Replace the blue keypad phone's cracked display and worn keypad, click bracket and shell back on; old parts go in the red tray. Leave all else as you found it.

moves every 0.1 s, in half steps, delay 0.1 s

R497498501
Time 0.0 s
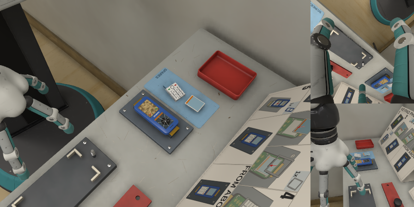C559 R445624311500600500580500559158t500410647i585472647m553573647r447573647l415472647e401495375

Ri502499499l498499499
Ri510497495l490497495
Ri519494490l481494490
Ri518494489l482494489
Ri517495487l483495487
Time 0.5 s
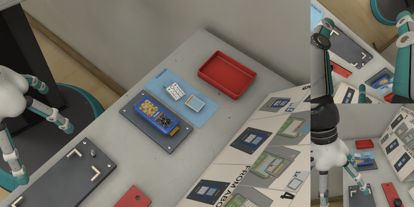C559 R445624311500600500580500559158t500410647i603466637m553573647r447573647l397466637e401495375

Ri509497492l491497492
Ri509497492l491497492
hold
Ri503499497l496499497
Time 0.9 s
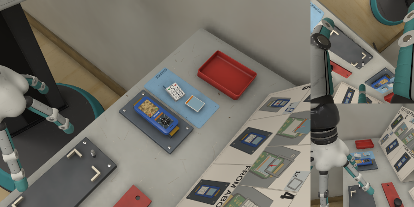C559 R445624311500600500580500559158t500410647i611464631m553573647r447573647l389464631e401495375

R508502507t500504500i501500499m498497500r502497500
R524506514500498500500t500507500m496494500r504494500
R546510524500496500500t500510500m494492500r506492500
R565516532500494500500t500510500m494492500r506492500
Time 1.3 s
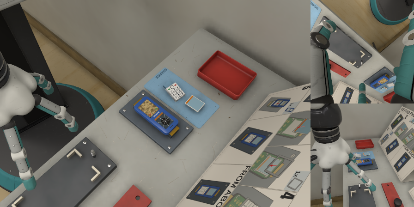C559 R449625313500600500580500560152t500416647i613464629m549568647r451568647l387464629e403496375

R577520539501492498500t500508500m494492500r506492500
R582520542501492498500t500506500m494492500r506492500
R583520540499492497500t500505500m494491500r506491500
R582520542499492497500t500506500m494491500r506491500
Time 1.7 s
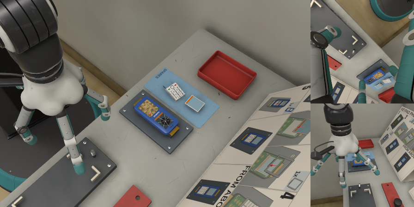C559 R467630321499600500576500565128t500427647i613464629m542557647r458557647l387464629e411498373

R582520542501492498500t500507500m494491500r506491500
R582520542501494498500t500508500m493491500r507491500
R581522539501494498500t500508500m493491500r507491500
R581520539501492498500t500508500m493491500r507491500
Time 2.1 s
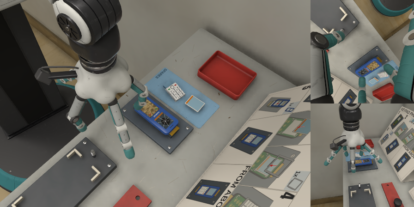C559 R486635330500600500573500569104t500436647i613464629m534546647r466546647l387464629e422503373

R579522540499492497500t500508500m493491500r507491500
R572526539499494497500t500508500m493491496r507491496
R562534533501494498500t500509500m493491492r507491492
R551540524501494498500t500509499
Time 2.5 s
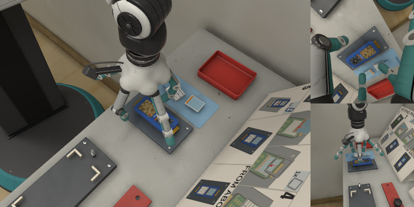C559 R503641338500600500569500572077t500446647i613464629m525535645r475535645l387464629e434509373

R532542516t500510498m497496494r503496494
R514536508t500511494m499498497r501498497
R503522504t500509493m501500500r499500500
R497508501t500505501i498500502m497496498r503496498l502500502
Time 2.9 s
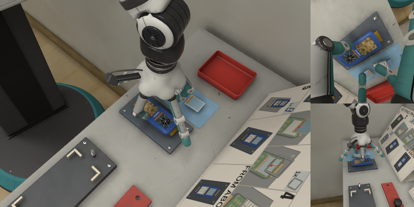C559 R510650341500600500567500574059t500460643i613464629m521529638r479529638l387464629e442516372

Rt500500499i500499500m500500499r500500499l500499500
Rt500502496l500500499
R497498501t500506495i499500500m498498499r502498499l501501501
Rt500501497i500501500m501501501r500501501l499500499
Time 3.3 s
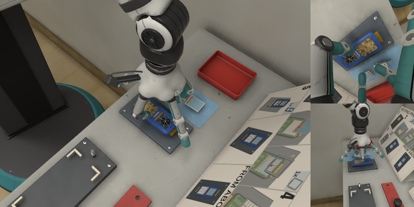C559 R510650341501600500567500574054t500465638i612463630m520528637r480528637l388464630e443517372

Ri501500499
R495496502
hold
Rr499500500
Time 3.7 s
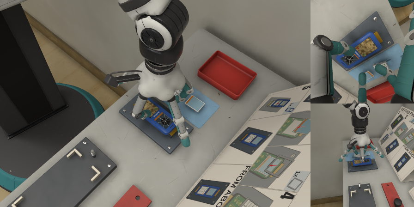C559 R509650341501600500567500574056t500464637i613463629m521529638r479529638l387463629e442516372

hold
hold
R497512494499498502500
R495526488
R495532488500498500500
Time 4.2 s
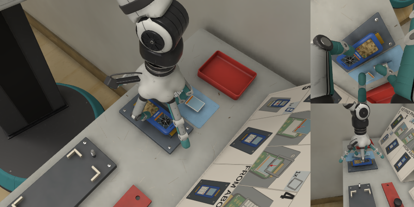C559 R509652340500600500567500574056t500464637i613463629m521529638r479529638l387463629e443517371

R496528491
R495524497500498500500
R497518501
hold
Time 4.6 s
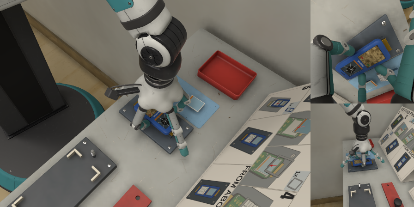C559 R509658339499600500566500575056t500464637i613463629m521529638r479529638l387463629e446521369

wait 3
Rt500502498m499499498r501499498
Rt500506495m497496495r503496495
Rt500508496m495493496r505494496
Rt500503500m500500501r500501500
R498498499t500505499i497501502m497496498r503496498l503501502
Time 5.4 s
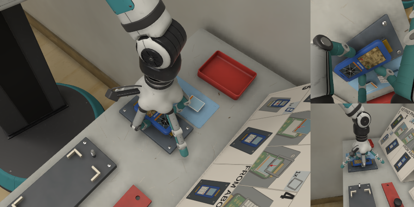C559 R509659339499600500566500575050t500467635i613463629m519527635r481527635l387463629e446522369

Rt500513494i494502505m493490494r506490495l506502505
R497498501t500518490i494502505m490485491r509485492l506502505
R497494501i494502505m491486492l506502505
R497492501t500517488i494502505m492486491r508486491l506502505
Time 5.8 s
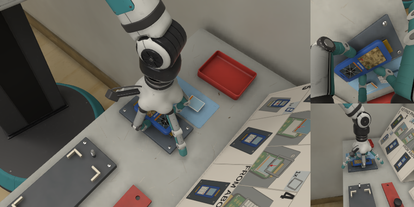C559 R509659339499600500566500575048t500468636i608465633m518526634r482526634l392465633e446522369

R498488499i494502504l506502504
R498486499i494502504l506502504
R496486500i494502504m493487492r507487492l506502504
R495492502t500517490i494502504r506487492l507502504
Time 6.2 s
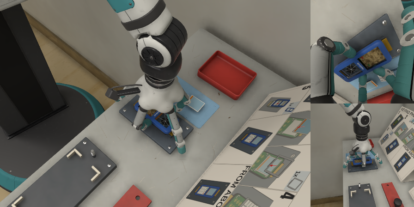C559 R509658338500600500566500575047t500468634i600467639m517526634r483525634l400468639e446521369

R497490501i493502504l507502504
R500488500i493502504m494487492l506502503
R498484499i494502503l505502503
R497482501
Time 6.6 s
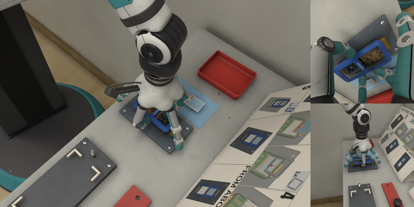C559 R509656338500600500566500575046t500468635i592470644m517525633r483525633l408470643e445519370

R497486501
R497494501
hold
Rt500518489m495487493r505487493l501500500
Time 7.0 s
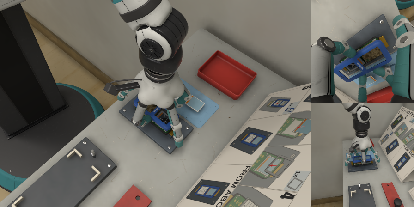C559 R509654338500600500566500575046t500468635i590471645m517525633r483525633l410471645e444519370

R494498499t500516491i499501501m496488494r504488494
R485494489t500512493m499491496r501491496l501500501
R472488477t500509495m500493498r500494498
R454490463t500507497m501495499r499495499
R441496453t500506497m502496499r498496499l501500500
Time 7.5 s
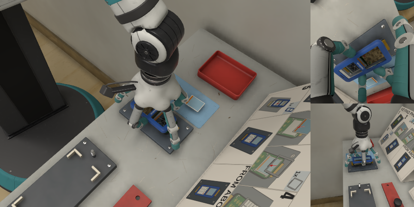C559 R506653336500600500566500575048t500467635i589471645m518525634r482525633l411471645e442517369

R438508451t500505497m502497499r498497499
R445520455t500504497i502499499m502498499r499498499l498499499
R462534469t500503498i504498498m501498499l495499498
R479540484t500503499i506498496r499499500l493498497
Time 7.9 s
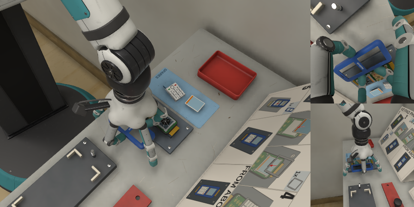C559 R494655326500600500566500575050t500466635i589471645m519526634r481526634l411471645e437516364

R490536494i507498496m501498500l493498496
R495526497t500503499i507498496m501499500l493498496
R496518500t500502499i507498496l494498496
R497508501i505498497l495498496
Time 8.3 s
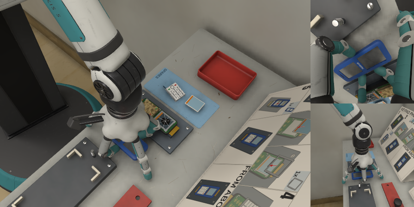C559 R491663324499600500566500575051t500466635i597469641m519526634r481526634l403469641e440520360

R497502501i504498497l496499497
R497502501i503499498l496499498
Ri503499498l497499498
R497500501501500498500t500502500
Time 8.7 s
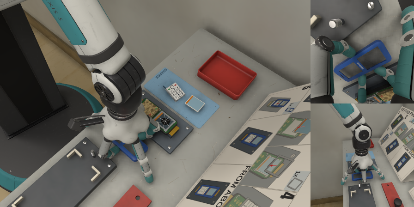C559 R491664324499600500566501575051t500466635i602467638m519527634r481527634l397467637e440521360

Rl497499497
Ri501500499
Rm500499500r500499500l496499497
Rt500501500l499500499
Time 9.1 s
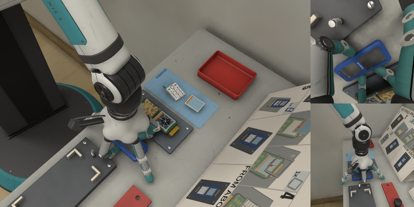C559 R491664324500600500566500575051t500466635i604466636m519527634r481527634l397467638e440521360

R496498500t500499500i500500501m500500501r500500501l501500501
R497496501t500499501m501500501r499500501
Rt500499500m501501501r499501501
R497494501t500499501m502501502r498501502
R497492498t500496504m503503504r497503504
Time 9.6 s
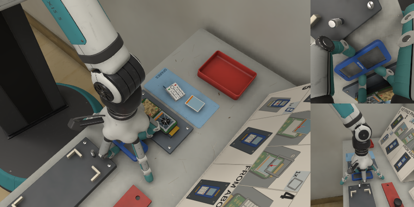C559 R491664324500600500566500575053t500465636i605466636m520528635r480528636l399467639e440520360

R498484499i500500499
R497476501i503499497l495499497
R497482501i506498495l494498495
Ri507498494l491497493
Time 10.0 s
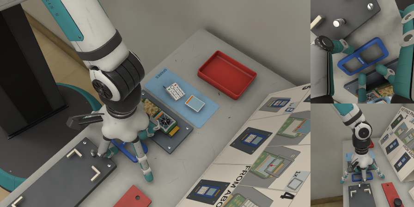C559 R491661324500600500566500575060t500462640i604466636m522531639r478531639l398467638e439519361

Ri505498496l492497493
Ri503499497
R499494502t500503498i502499498m499498498r501498498l497499497
R500478504t500506493m497496494r503496494
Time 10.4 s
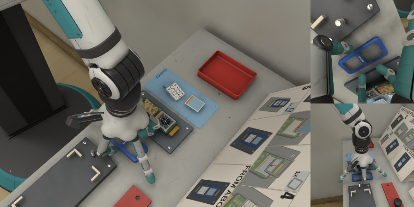C559 R491660324500600500566500575060t500462640i612464630m522531639r478531639l390464632e438518361

R505462512m497496494r503496494
R520462534m497496496r503496496
R535470556t500501499m498497499
R544484568m498498499r502498499
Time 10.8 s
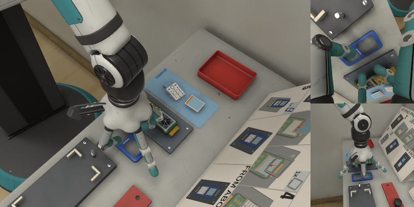C559 R494655327500600500566500575049t500467633i610464632m519526633r481526633l389464631e437515364

R542496567t500502500
R531506552
R518508533i502500498m498497499r502497499l499500499
R507504516t500499500m500499500r500499500l498499498
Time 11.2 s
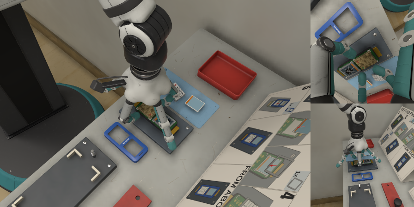C559 R503654341500600500566500575045t500469633i610464632m517524632r483524632l389464631e442516372

Rt500499500i503499497
R498498499t500503498i502499498m498498499r502498499l499500499
Rt500501500i504499497m500501501r500501501l498500498
Ri503499497m499500500r501500500
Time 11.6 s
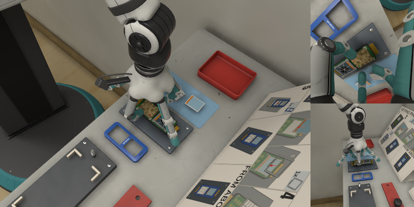C559 R504654342500600500566500575041t500470632i609464632m516522632r484522632l390464631e442516372

Rt500500501m501501501r499501501l496499496
R497502501m501501500r499501500
R497512501500502500500
R497516501
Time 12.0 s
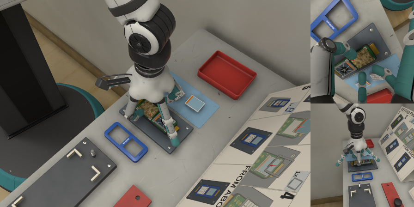C559 R504655342500600500566500575042t500470633i612464630m517523633r483523633l389464631e442516372

R497514501
R497508501
hold
hold
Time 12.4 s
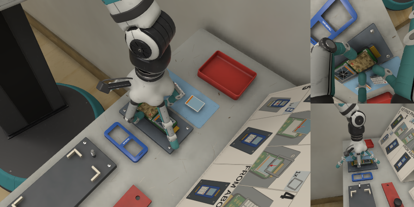C559 R504658342500600500566500575043t500470633i612464629m517524632r483524632l389464631e444518371

hold
Rt500504500m498497500r502497500l498499498
Rt500506500m497496500r503496500
Rt500506500r499500500
Rt500502500m499498500r499502500
Rt500502498i499500501m500498499r501498499l499500499
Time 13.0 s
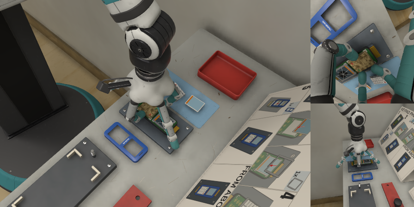C559 R504658342500600500566500575037t500474634i612464629m515522633r484522633l389464631e444518371

Rt500503497i494502505m499496497r503496498l503501502
R497496501l505502505
R497492501i494502505m498496498l505502504
R497488501t500504497i494502505m499496498r501497499l504501503
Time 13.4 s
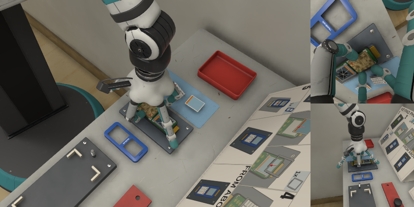C559 R504658342500600500566500575037t500474633i608465633m515522632r485522632l393465635e444518371

R497484501i494502505l503501502
R497486501i494502504l505501503
Ri495502504r500497499l505501503
Ri496501503l505501503
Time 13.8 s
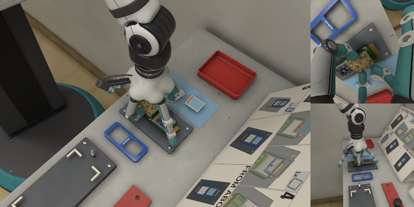C559 R504655342500600500566500575036t500474633i601467639m515522632r485522632l398467638e442517372

R498498499i497501502l505502503
Ri501500499m500496498l505502503
Ri501500499
R499496502i499500500l503501501
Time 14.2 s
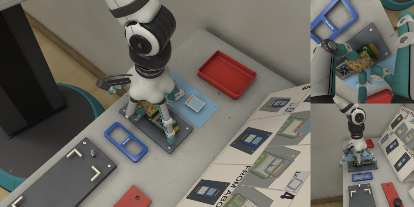C559 R504655342500600500566500575037t500474633i598468641m515522632r485522632l405469642e442517371

R510484510
R524472523i497501502
R548476541i497501502r499497499
R568486554
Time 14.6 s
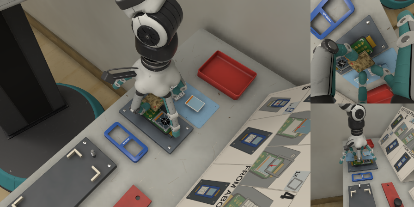C559 R511651347500600500566500575036t500474633i596469642m515522632r485522632l407470643e444516375

R578494565
R582496567
R584498568
R582498567m501495498
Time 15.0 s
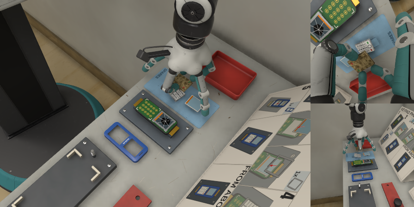C559 R529651361499600500566501575037t500474633i594469643m515521632r485522632l407470643e453523381

R582500567
R579502563
R568516554
R552528543
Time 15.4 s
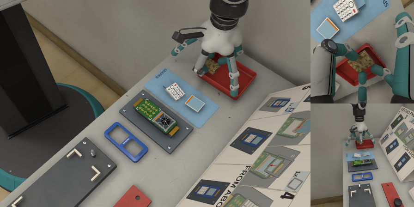C559 R547653375499600500566501575037t500473633i594469643m515521632r485522632l407470643e462535387

R529536526
R510536510
R501526503
R495518502
